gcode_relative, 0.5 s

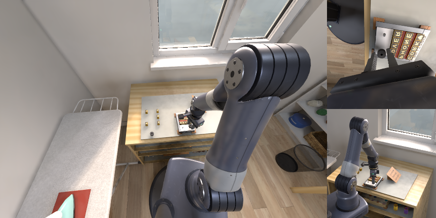R 379 91 66, 0 0 -100, 70 71 0, 30. Base. Head 15 55. Camera 10 172 724, 56 15 -82, 26 -97 0

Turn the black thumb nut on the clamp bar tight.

G91 G1 X0.0 Y0.4 Z0.6 A0.0 B0.0 C24.3 S17.2
